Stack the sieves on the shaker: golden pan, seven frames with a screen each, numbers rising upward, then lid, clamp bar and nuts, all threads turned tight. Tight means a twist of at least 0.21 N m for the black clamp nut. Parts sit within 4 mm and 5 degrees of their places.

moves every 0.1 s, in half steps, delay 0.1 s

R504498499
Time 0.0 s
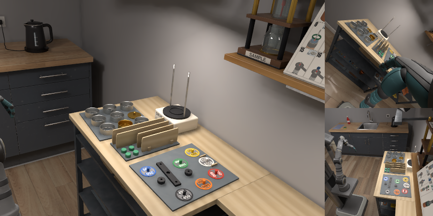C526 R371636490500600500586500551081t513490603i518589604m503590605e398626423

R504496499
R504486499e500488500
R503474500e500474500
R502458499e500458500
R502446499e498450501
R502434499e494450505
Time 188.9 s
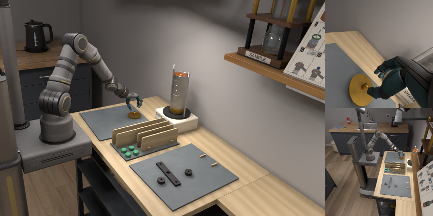C526 R482688636517598511583480551034t512516604i520562606m505563605e420589575

R506530500
R503538500t500505500i500496500m500495500
R502538499t500504500i500496500m500495500
R500532500t500504500i500496500m500495500
R500520500t500504500i500496500m500495500
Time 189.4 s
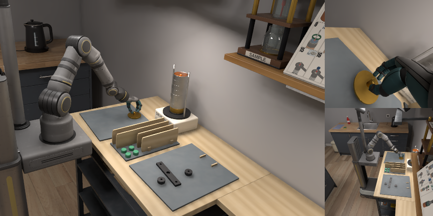C526 R482695636517598511583480551018t512524605i520554605m505555605e423592577

Rt500504500i500496500m500495500
Rt500504500i500496500m500495500
Rt501500500i500496500m500495500
Rt500499500i499495500m500495500
R502500499t500504499i499499500m500499499
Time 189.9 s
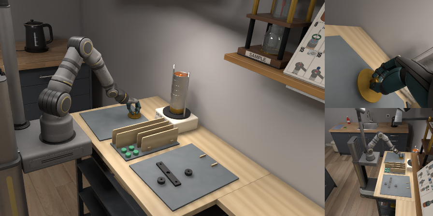C526 R482697636517598511583480551009t513527605i521549605m505548606e425593578

Rt501511497i499498499m500498498
R502498499t501516495i499496498m500496497
R503484497i499495497m500495497
R506464498i498493497m500494497
R518432493
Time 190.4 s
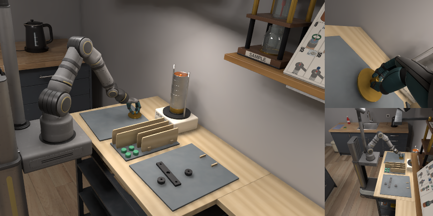C526 R482696636517598511583480551006t513530604i520549605m506548605e425593578

R532406488
R544392484500498500500i499493498
R550390481
R553394482e485470455
R551396483e514470439
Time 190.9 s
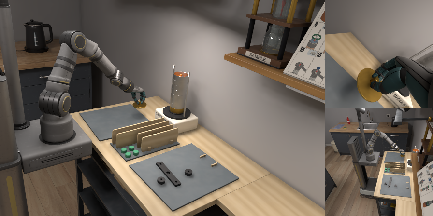C526 R489677633517598511583480552006t513529604i520549605m506548605e420586571

R554394480e538470424
R559388477500498500500e542474420
R560380475
R562376477
R562376477
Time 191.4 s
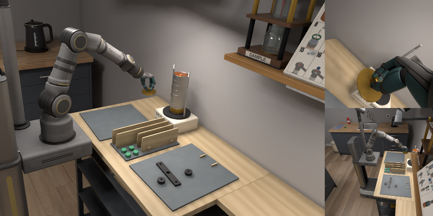C526 R501654629517598511583479552006t513529604i520549605m506548605e425580557

R564376477500496500500
R566378476
R573382475
R583394477
R601416480500498500500
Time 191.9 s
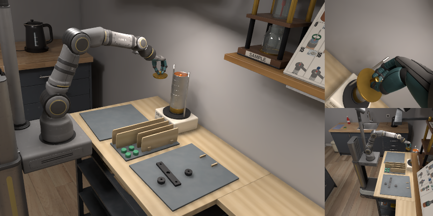C526 R515629624517598512582479553006t513529604i520549605m506548605e429579550

R615440487
R619466499
R607488509499498498500
R574510510
R542520509
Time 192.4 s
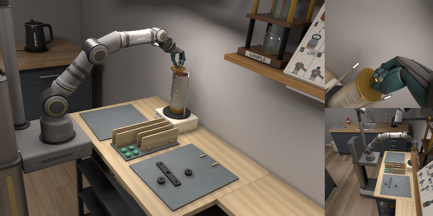C526 R537619623516598511581480555006t513529604i520549605m506548605e445590555

hold
R504506502
hold
hold
hold
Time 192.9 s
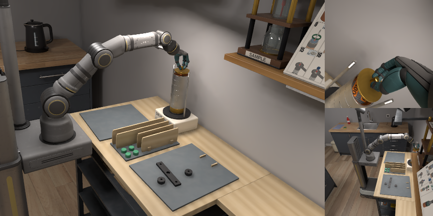C526 R540622624517598511581480555006t513529604i520549605m506548605e450594557

R499502496500500506500
R498508494501500510500
R498516494501500510500
R499520496
R500518497500500503500
R502514499
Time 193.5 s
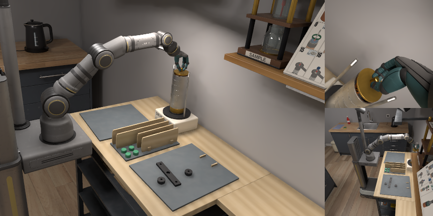C526 R539624624513599511582483555006t513529604i520549605m506548605e451595557

hold
hold
R500500500
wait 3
Rt501509497i499495498m499496498
Rt500503499i500498499m500499499
R502498499t500499500i500501500m500501500
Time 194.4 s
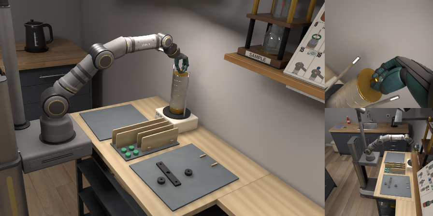C526 R540626624512599511582484555006t513529604i520549605m505548605e451595557

Rt500499500i500501500
Rt500498500i500502500m500502500
R500496500t500498500i500503500m500503500
R500484500t500494500i500507500m500507500
R499472496t500489500i499511500m500512500
R493464480t500488500i499512500m500513500
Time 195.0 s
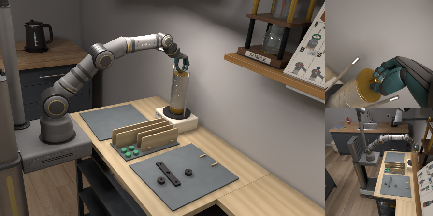C526 R540625624512599511582484555015t512525604i521553605m506552605e451595557

R485464455
R475478421500502500500
R468498394i500502500
R470526378498502501500
R478548375498502501500
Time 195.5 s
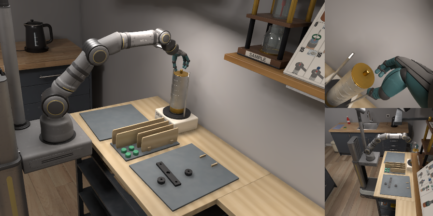C526 R536620613513599511582483555039t512514604i520565605m506565605e445588550

R486566378498502501500
R491574381
R493578383498502501500
R494580385
R496582383498502501500
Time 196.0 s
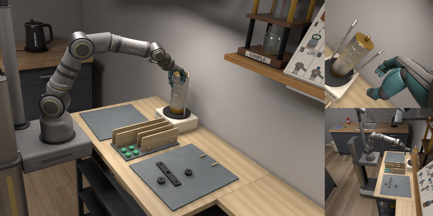C526 R533633588513599511583484554039t512513604i520566605m506565605e435580538

R496582383
R494582385497502500500
R495582386
R495580386499502498500
R495580386500502500500e513516434
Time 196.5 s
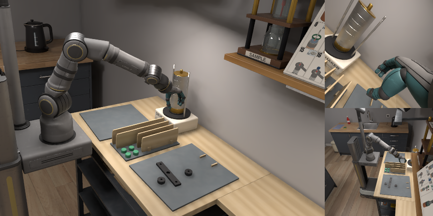C526 R531650564513599509584484553039t512513604i520566605m506565605e433580529

R494580385500502500500e515522427
R495580386498502501500e516528423
R494582387
R494582387498502501500
R494582387
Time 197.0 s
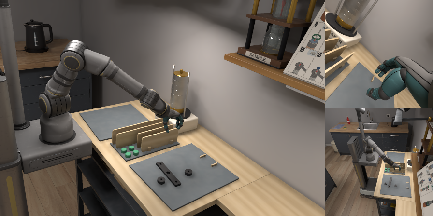C526 R530666540513599509584484551039t512513604i520566605m506565605e437585515

R494582387499502498500
R495584395499502498500
R495584405
R496574430
R498560457
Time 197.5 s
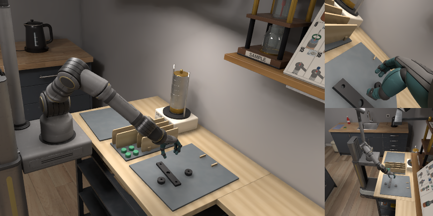C526 R529684518513599509585484550039t512513604i520566605m506565605e439595498

R500536482
R500518494
hold
hold
hold
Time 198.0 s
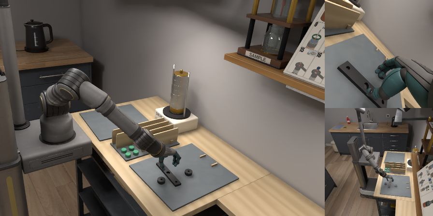C526 R529692512513599508585484550039t512513604i520566605m506565605e440601493

hold
hold
hold
R501498504
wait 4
R500512500
R499526498
R499538498
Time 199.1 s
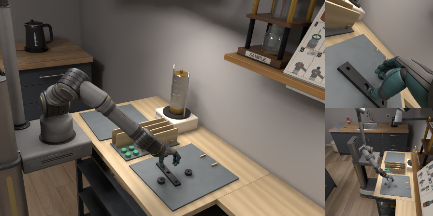C526 R529692512514599508585484550039t512513604i520566605m506565605e440601493

R499540498
R498532501
R500522500
R501512502
hold
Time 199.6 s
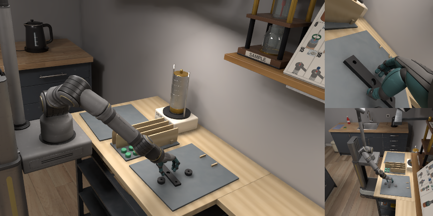C526 R528699512514599508585484550039t512513604i520566605m506565605e441606490

hold
hold
Rt500505500i500495500m500496500
hold
Ri500495500m500496500
Rt500505500i500495500m500496500
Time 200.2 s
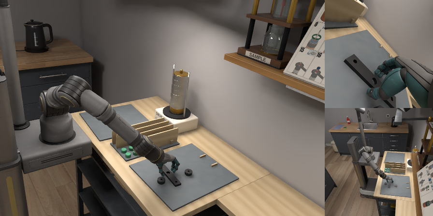C526 R528699512513599508585485550035t513514604i520562605m506562605e442607490

Ri500495500m500496500
Rt500505500i500495500m500496500
Rt500506500i500501500m500496501
Ri500502500m500496501
Rt500507500i500502500m500495500
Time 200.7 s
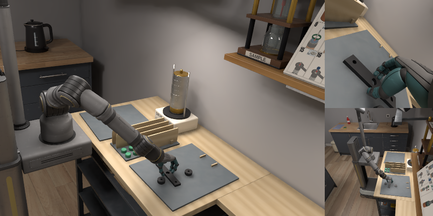C526 R528699512513599508585485550029t513515605i520557605m506557605e442606490

Rt500507500m500500499
Rt500507500
Rt501510498i500496499m499495498
hold
Ri500496499m500494499
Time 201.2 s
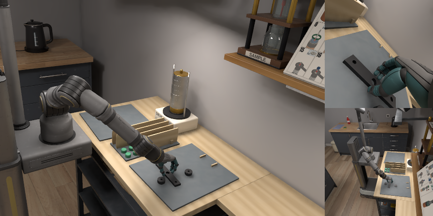C526 R528699512513599508585485550025t513519605i520558605m506556605e442606490

R501504502500502500500
hold
Rt500509498i500499500
hold
R501502502
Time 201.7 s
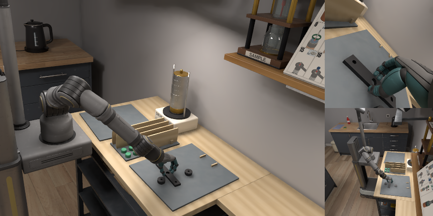C526 R528699512514599508585484550023t513519605i520556605m506554605e442607490

R501498502
R501494502
R501486502
R501480502
R500472503t501508499i499498500m499493498
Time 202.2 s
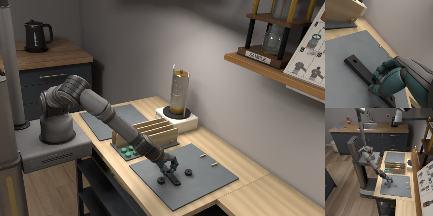C526 R528698512513599508586484549021t513522604i520555605m506555606e441606490

R500474503t501509498i499497499m499492497
Rt501510498i499496499m499490496
R501492502t500511497m500489496
Rt500512497i500495499
Rt501514497
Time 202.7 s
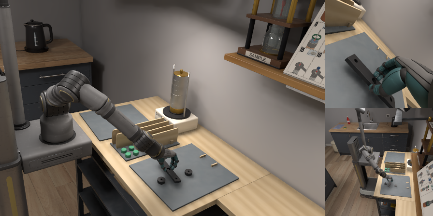C526 R528694512513599508586485549020t513522604i519554605m506555606e440603492

Rt501515496i500495499m499488495
R500500500
R500510500t502516495i499494498m499487494
R500518500t502517495m499486493
R500524500t502518495i499493498m499485493
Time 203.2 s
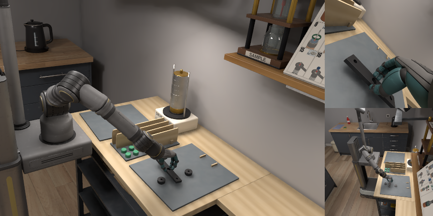C526 R528695512513599508585485550019t512523604i520554605m506555607e440603492

R501522502t502519494
R501518502t502520493i499492497m499484492
R501512502
Rt503522492i499491497m498483491
Rt502522492i499496499m497482490
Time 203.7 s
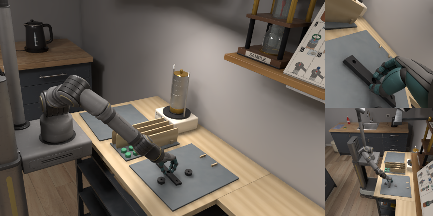C526 R528698512514599508586484549016t513523604i519549603m507555607e441606490

hold
Rt503522492i500499500m499481490
hold
hold
Rt501512497m498490496
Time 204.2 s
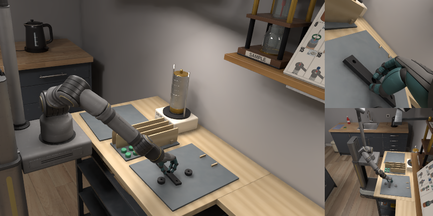C526 R528698512514599508585484549015t513524604i519547603m508556607e441606490

Rt498500500m498499500
Rt498499500i500501500m498501500
Rt499499500i500502500m499502500
Rt499499499i500504500m499503500
Rt499498500i500505501m499504501
Rt500492500i501514503m499511500
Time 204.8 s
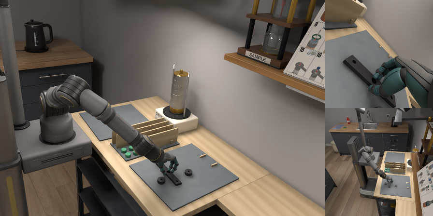C526 R528699512514599508585484550019t512521604i519548602m505556606e441606490

Rt501489500i501520503m500513499
Rt501492500i501523502m500507499
Rt501497500i501513500
Ri500501500m500499500
Ri500495500
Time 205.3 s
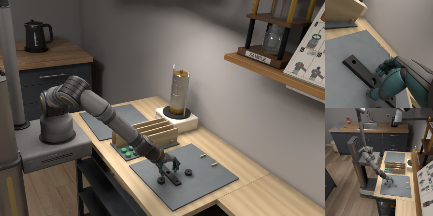C526 R528699512513599508585484550045t512512604i520571605m505568606e441606490

hold
hold
R501502502500500503500
R501502502497500505500
R501502502495500510500
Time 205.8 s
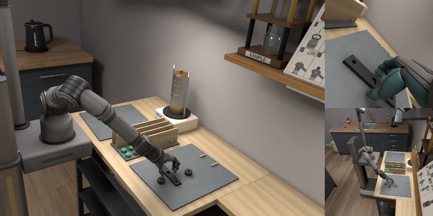C526 R528699512513599508586485549042t513512604i520567605m505567606e442606490

R503502503492500512500
R503502503493500511500
hold
hold
hold
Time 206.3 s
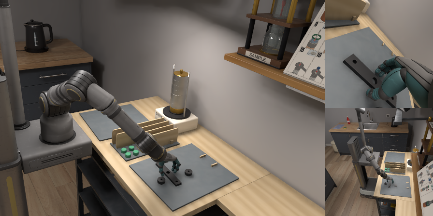C526 R528700512506600504586493550042t513512604i520567605m505567606e446603496

hold
R501502502498496501500t500504500i500495500m501494499
R500502503498492501500
Rt500504500i500495500m500495500
Rt500504500i500496500m500495500
R501502502t500504500i500496500m500495500
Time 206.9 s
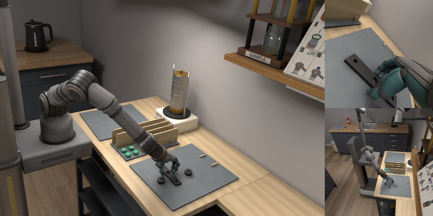C526 R528700512505600503585494552035t513514604i520562605m506562605e446603497

Rt500505500i500496500m500495500
Rt500505500i500496500m500495500
Rt500506500i500496500m500495500
Rt500506500i500496500m500495500
Rt500507500i500496500m500499500
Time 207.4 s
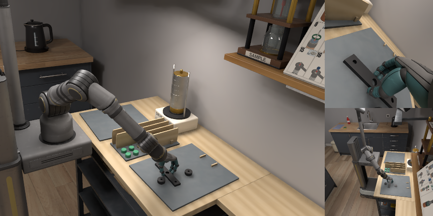C526 R528700512505600503585494553027t513516605i520556605m506555605e446603497

R501500502t500504499i500499500m500499499
R501496502t501514497i499496499m500494498
R501490502t502523493i499491497m499489496
R501482502t503529490i498487495m499486494
R500474500
R500470500i498486495m499485493
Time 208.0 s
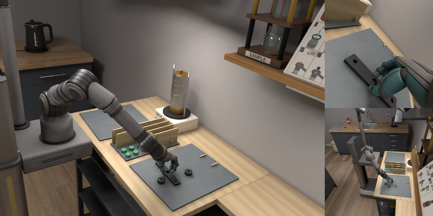C526 R528699512505600503585494553022t513519604i520554605m505554606e446602497

R500478500
hold
R501496502
hold
hold
R501486507
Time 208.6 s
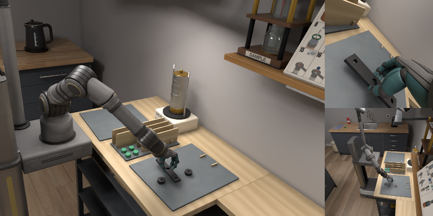C526 R528695512505600503585494553022t513519605i520554605m505554605e445600499

R501470517
R504444541500498500500
R505426564502498499500
R505416587
R506412600500498497500t501528490
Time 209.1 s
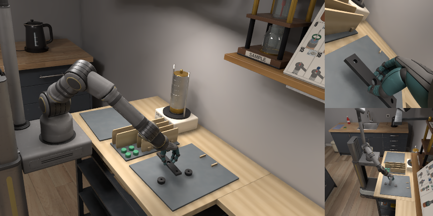C526 R529687518506600503584493553022t513519605i520554605m505554605e443595503

R505412605500498497500
R507412607502498496500
R507414607503498497500
R508414609503498497500
R508414609502496499500
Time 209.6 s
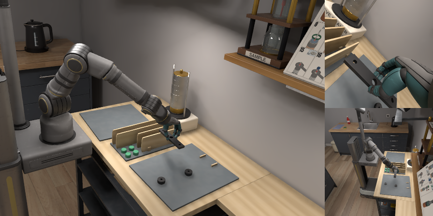C526 R530669539508600504583491554022t512519605i520554605m505554605e439585517

R508414609500498497500
R507414607502498496500
R507414607502498496500
R507414607
R507414607502498499500
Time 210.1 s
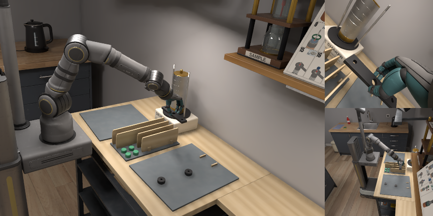C526 R532652561510599505582489556022t512519605i520554605m505554605e435581529

R508414609503498497500
R508414609502498496500
R508414609502498496500
R507416607502498496500
R508416609
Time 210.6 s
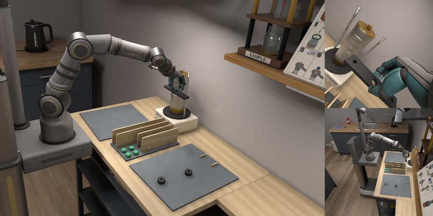C526 R533634584511599506581487557022t512519605i520554605m505554605e435580537

R509418610503498497500
R516424612503500497500
R522434615
R527456619502502496500
R529478615502504496500
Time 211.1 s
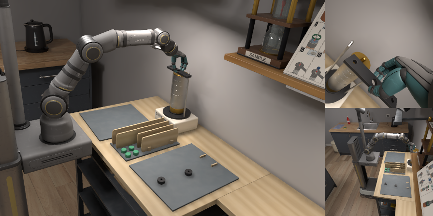C526 R536617607513599508580485557022t512519605i520554605m505554605e443586547

R524502590
R515516558
R508514528
hold
hold
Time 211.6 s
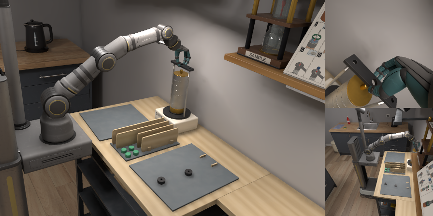C526 R540617624514599508581484556022t512519605i520554605m505554605e453599561

R502500499
R502500499
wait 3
R500498497
hold
Rt503528490
hold
hold
R499500498498502501500
